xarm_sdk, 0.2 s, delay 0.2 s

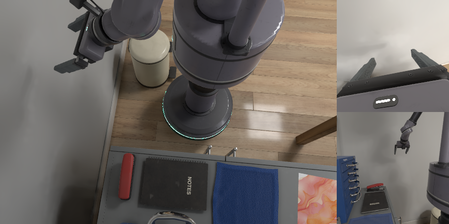R 421 246 323, 76 -9 -65, -8 -100 5, 110. Camera 138 595 879, 2 -34 -94, -100 -9 1
arm.set_servo_cartesian([420.6, 245.9, 322.8, 175.4, -49.6, -1.0])
arm.set_gripper_position(850)

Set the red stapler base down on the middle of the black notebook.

arm.set_servo_cartesian([416.9, 287.3, 350.4, 178.5, -45.3, 13.5])
